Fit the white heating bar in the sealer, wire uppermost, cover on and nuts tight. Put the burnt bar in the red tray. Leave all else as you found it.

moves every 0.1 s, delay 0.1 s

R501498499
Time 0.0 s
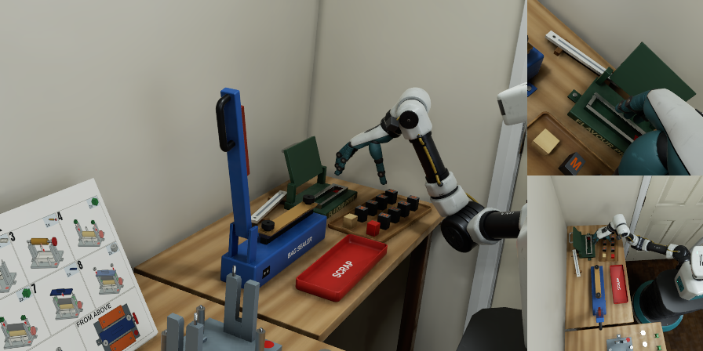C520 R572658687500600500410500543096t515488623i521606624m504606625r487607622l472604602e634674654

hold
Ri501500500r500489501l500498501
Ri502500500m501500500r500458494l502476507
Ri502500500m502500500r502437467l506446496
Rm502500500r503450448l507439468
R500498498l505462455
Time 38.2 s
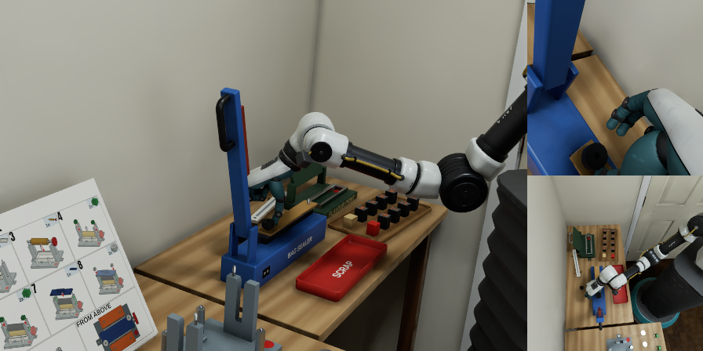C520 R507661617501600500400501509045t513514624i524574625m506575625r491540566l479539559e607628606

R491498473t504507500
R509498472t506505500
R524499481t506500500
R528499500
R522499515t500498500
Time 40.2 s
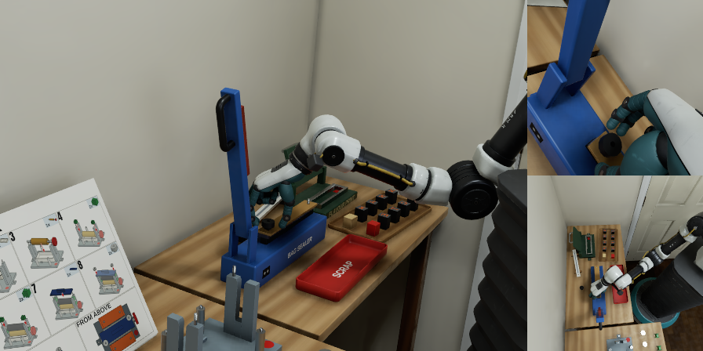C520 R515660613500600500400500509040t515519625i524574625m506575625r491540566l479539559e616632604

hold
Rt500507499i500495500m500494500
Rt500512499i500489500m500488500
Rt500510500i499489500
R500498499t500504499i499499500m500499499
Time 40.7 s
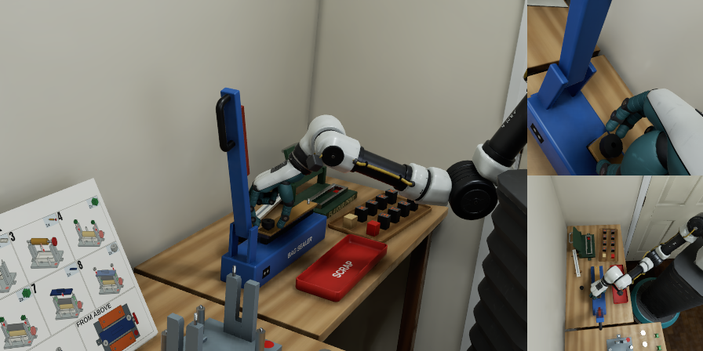C520 R515660612500600500400500509025t515527624i524567625m507567625r491540566l479539559e616632604

Rt500509498i499499499m500498498r499500498l500501498
R501498499t501514496i499496499m499496498r500500497l501500497
R501494499r500500497l501500497
R500491499t501513496i499494498m500495498r500500497l501500497
R500487499m500494498r500500497
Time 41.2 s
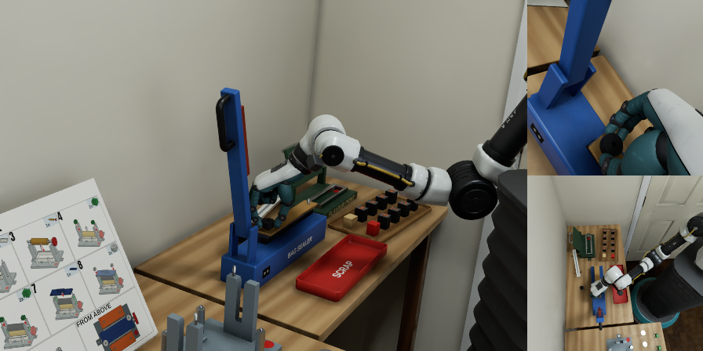C520 R515660612500600500400500509020t515531623i523566625m506566625r490540563l479539556e615632604

R497486500t501514496i499492498m500492498r500500497l500500498
R483487505500499500500r500500497l500500498
R467492510500498500500l500500498
R453495515500497500500
R448499516500496501500m500493497r499501498l500501499
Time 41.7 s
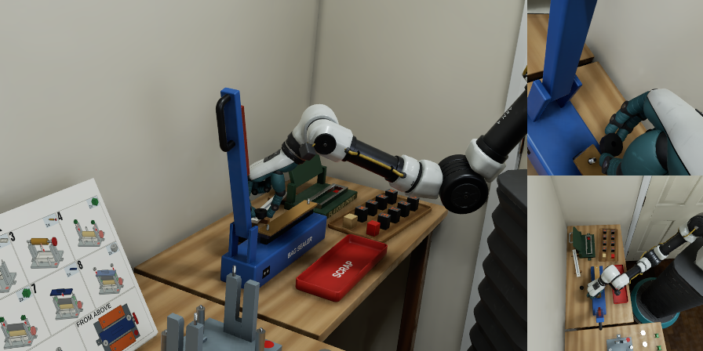C520 R506655615500600500400500507020t515530624i523566625m506565625r491540558l479539553e604626606

R452506514500496501500
R463517511500496501500
R479533506501497501500r500501499l500501499
R493546502501497501500
R502552499
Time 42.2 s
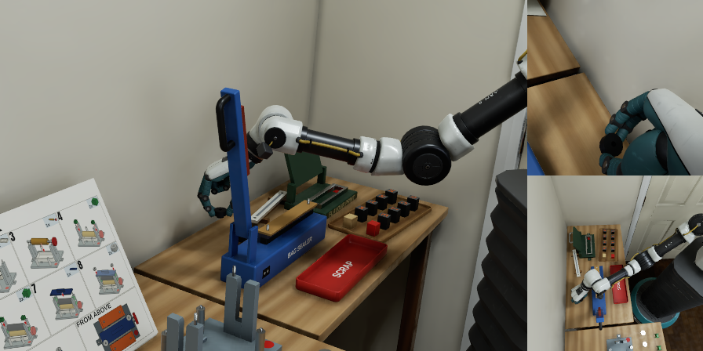C520 R488664622500600500400500501020t515530624i523566625m506565625r490541557l478541552e590615605

R502547499r500502499l500501499
R502535498
R502523498
hold
R502502499
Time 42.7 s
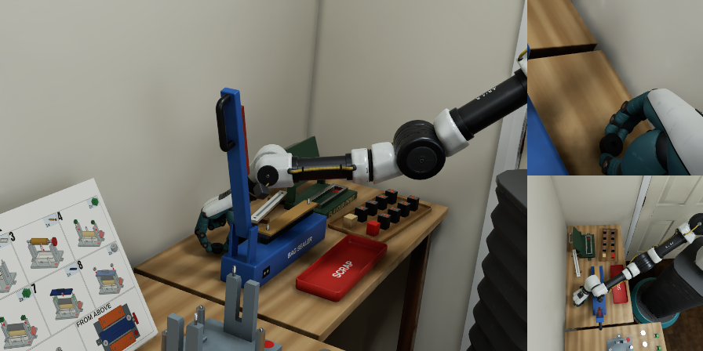C520 R488683622500600500400500500020t515530624i523566625m506565625r490543556l478542551e586611603

hold
hold
hold
R501498499t500507498i500496499m500497499
Rt501500500i500499500m500499500
Rt500498500i500502500m500502500
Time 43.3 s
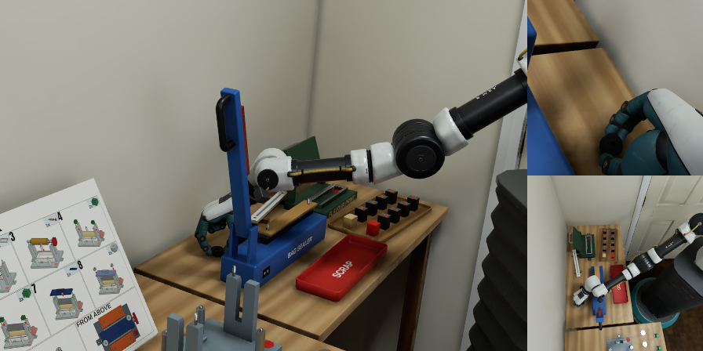C520 R488683622500600500400500500020t515530624i523566625m506565625r490543556l478542550e586611603

Rt500496500i500505500m500504500
Rt500489500i500511500m500511500r500499502l500499501
R501496499t500482500i500517500m500518500r500497503l501497503
R501487499i500513500m500514500r500498506l500499504
R501475500r500499504l501498504
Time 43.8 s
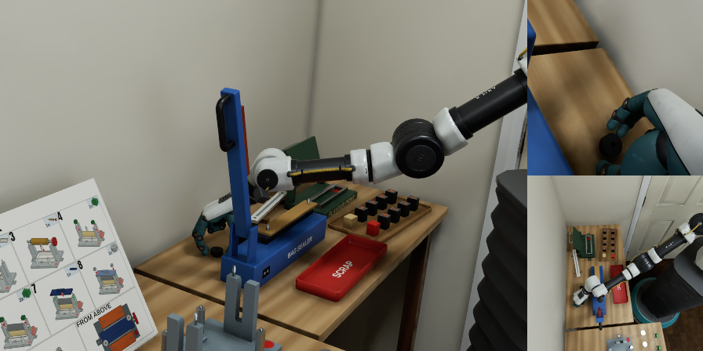C520 R488683622500600500400500500050t515515624i523580625m506580625r490541558l478540553e587612603

R502456500500501500500l501499505
R503443500500503500500r500500502
R510440502500509500500r500500502l500501503
R520449505500516500500r500500502l500500502
R539469512500520499500r500500502
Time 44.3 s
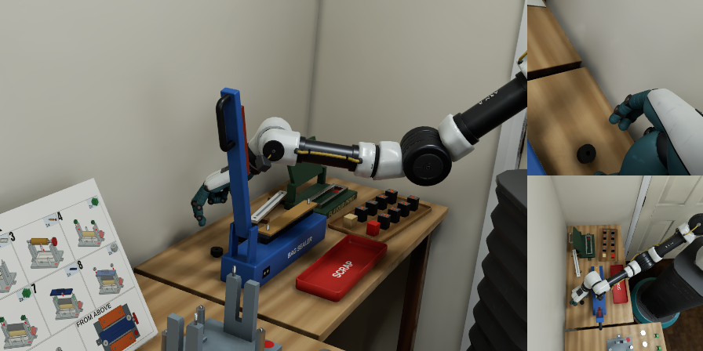C520 R490661622499600500400499508060t515509624i523584625m506584625r490541563l479539558e594618606

R554486518500521499500r500500502
R565498522500521499500r500500502
R566501522500521500500
R559507519500518500500
R546514514500515499500
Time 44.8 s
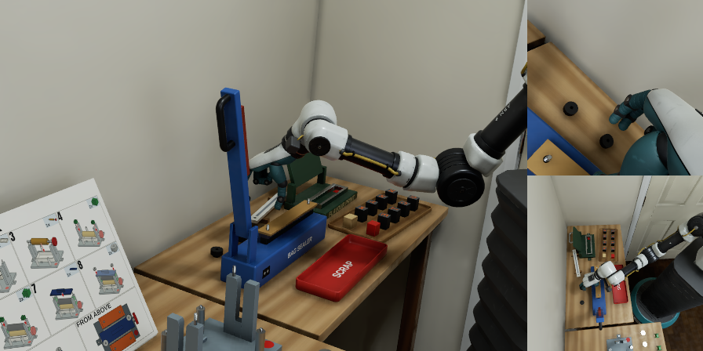C520 R517656630499600500409499541060t515509624i523584625m506584625r490540566l479539559e619631615

R527512508500509499500
R511505502
R501500500
hold
hold
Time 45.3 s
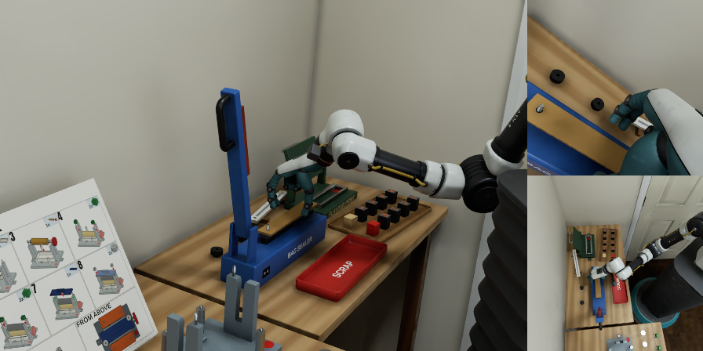C520 R526660633500600500414499550060t515509624i523584625m506584625r490540566l479539559e625633616

hold
R501506499t500507500i500494500m500494500
R500514499t500513500i500488500m500488500
R501514499t500513500i500488500m500488500
R500507499t500510500i500488500m500488500
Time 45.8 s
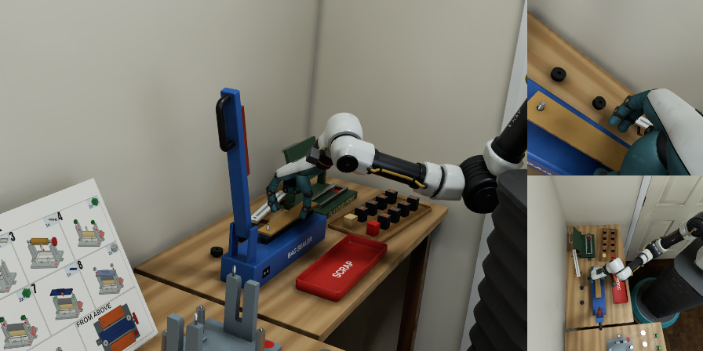C520 R526663633500600500413500550043t515518624i523576625m506576625r490540566l479539559e626633616

Rt499500500i500499500m500499500
Rt500507499i500497499m500497499r500500498l500501499
Rt501516496i499494498m500494497r500500497l501500497
R501497499t502522494i499489497m500489496l501500497
R501493499t502519495r500500497l501501497
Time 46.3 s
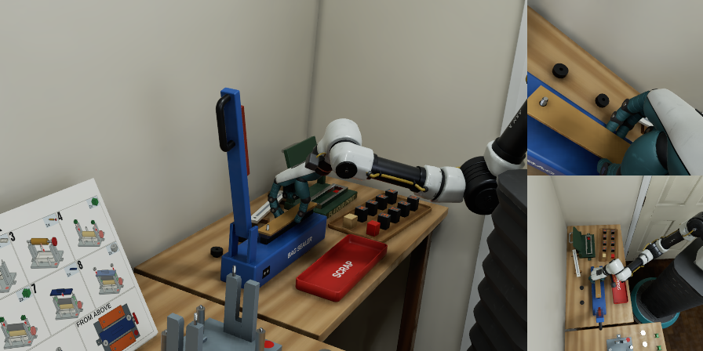C520 R526665633500600500413500550029t515525624i523570625m506570624r490540564l479539558e626633615

R500490499t502519495i499489498m499489497r500500497l501500497
R500491499l500500498
Rm499490497r500500497l500500498
Rt502520494l500500498
hold
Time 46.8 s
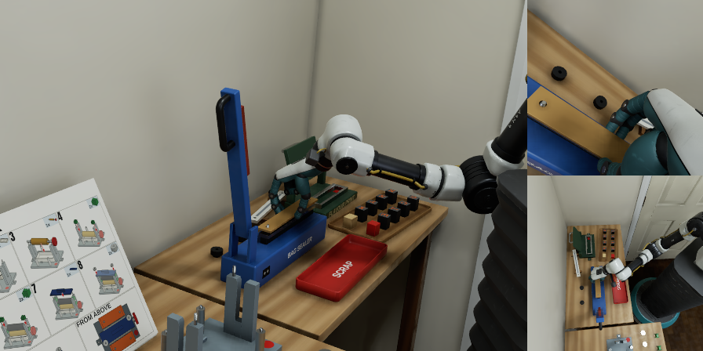C520 R526662633500600500413500550029t515525624i523569625m506569625r490540559l479539554e626633616

Rm500491497r500501498l500501498
R501496500499500500500
R501493499498499501500
R501488499499499502500r499501499l500501499
R501483499
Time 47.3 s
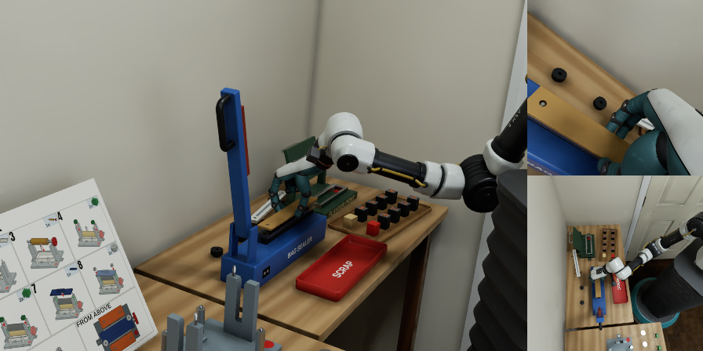C520 R526660633499600499413499549029t515525624i523569625m506569625r490541557l479541551e626632617

R491482499
R473484497t501520495r500501499l500501500
R455490496
R443495495
R442501495500500500500
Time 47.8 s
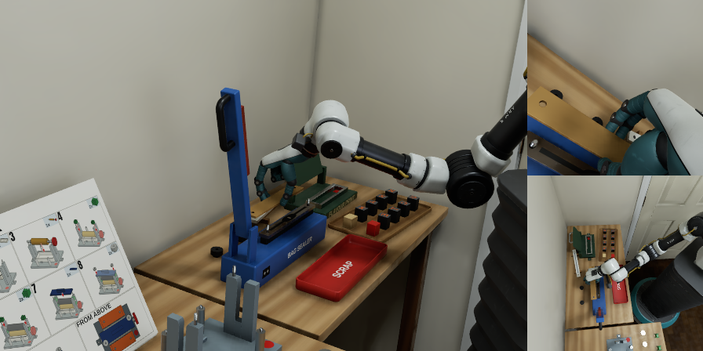C520 R512655633498600499413499549029t515525624i523569625m506569625r490543556l478542551e611628612

R447509496
R461521496
R477535498
R490546498
R498548499
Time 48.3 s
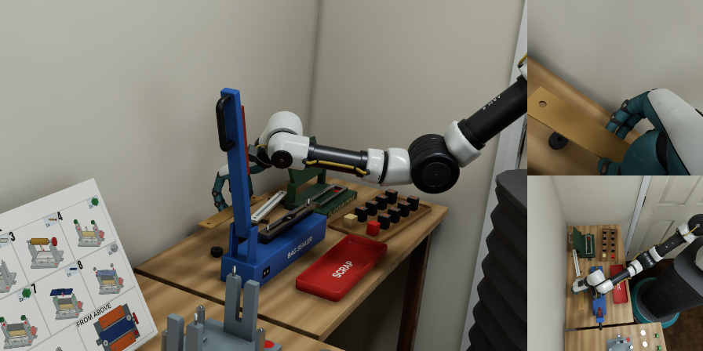C520 R494668632499600498413500549029t515525624i523569625m506569625r490543556l478542551e595619605

R501540499
R502529499
R502516499
R501505499
hold
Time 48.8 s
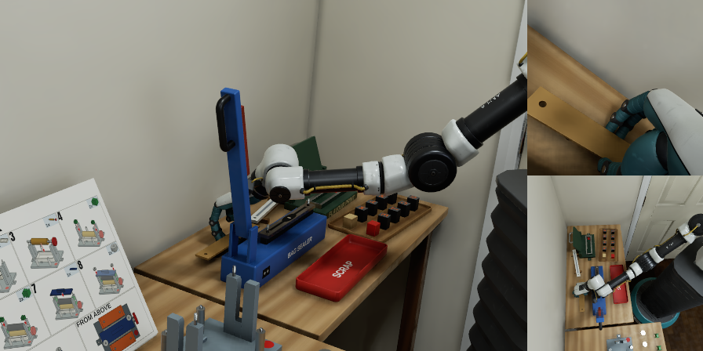C520 R494681632498600499413499549029t515525624i523569625m506569625r490543556l478542551e593618603

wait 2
Rt501510498i499495499m500495499
Rt501500500i500499500m500499500
Rt500498500i500502500m500502500
Rt500496500i500504500m500504500
Rt500491500i500510500m500510500r500499502l500499501
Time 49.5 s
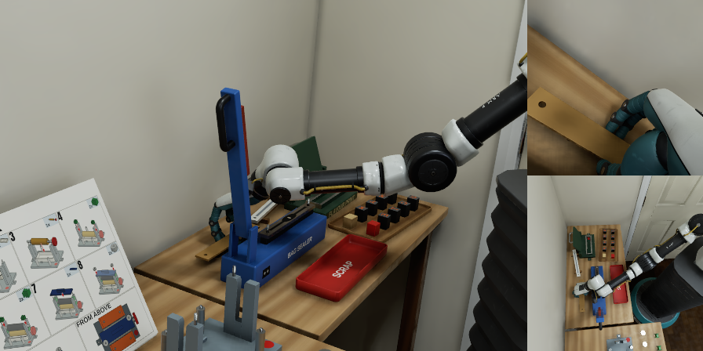C520 R494681632498600499413499549034t515522624i523571625m506571625r490543556l478542551e593618603

R501497500t500491500r500497503l501498505
R501489500t500494500r500498506l500499503
R501477500t500498500r500499504l501499505
R501460499r500500503l501499504
R503447499r500500502
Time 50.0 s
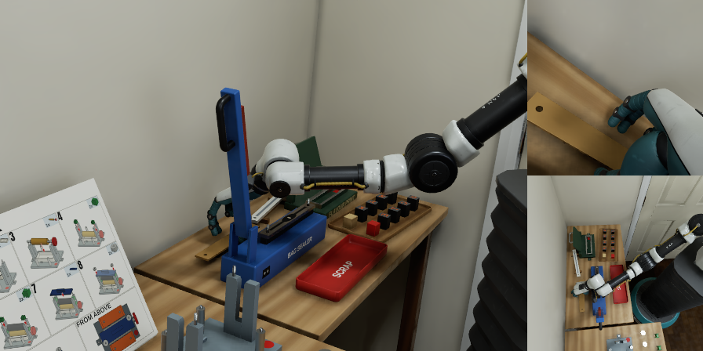C520 R494674633498600499413499549051t515514624i523579625m506580625r490540562l479540557e595619604

R509445500r500500502l500499502
R518451502500500499500r500500502l500500502
R536469505r500500502
R552486508r500500502
R564498509501501498500
